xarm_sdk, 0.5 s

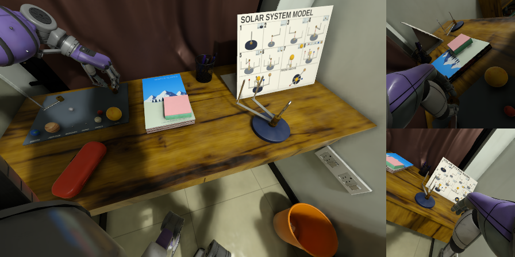R 400 -336 200, 21 15 -97, 79 56 26, 96, tips 15 -12 123, 21 106 124, 4 106 125, -13 107 122. L 407 553 81, 0 0 -100, -59 81 0, 14, tips 16 -31 124, 23 -60 125, 6 -60 125, -10 -41 57. Base. Head 30 55. Camera 182 36 417, 50 29 -82, 50 -87 0
right.set_servo_cartesian([399.6, -336.4, 200.5, 165.0, 0.0, 125.1])
right.set_gripper_position(850)
right.move_thumb(14.9, -12.0, 123.1)
right.move_index(21.1, 105.6, 124.2)
right.move_middle(3.9, 106.3, 125.3)
right.move_ring(-12.5, 106.7, 121.6)
left.set_servo_cartesian([406.9, 552.5, 81.3, -180.0, -0.1, -144.1])
left.set_gripper_position(124)
left.move_thumb(15.6, -31.0, 123.8)
left.move_index(23.3, -59.6, 124.5)
left.move_middle(6.4, -60.4, 125.1)
left.move_ring(-10.0, -41.2, 57.3)
base.move(0.0, 0.0, 0.0)
head.move(30.0, 55.0)

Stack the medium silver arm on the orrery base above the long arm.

right.set_servo_cartesian([399.5, -336.6, 200.4, 164.9, 0.0, 125.1])
left.set_servo_cartesian([432.3, 464.3, 159.2, -180.1, 0.0, -142.3])
left.set_gripper_position(0)
left.move_thumb(17.6, -56.7, 114.3)
left.move_index(21.5, -48.1, 121.0)
left.move_middle(5.3, -46.4, 118.6)
left.move_ring(-10.0, -42.6, 56.0)
base.move(0.0, -0.1, 0.0)
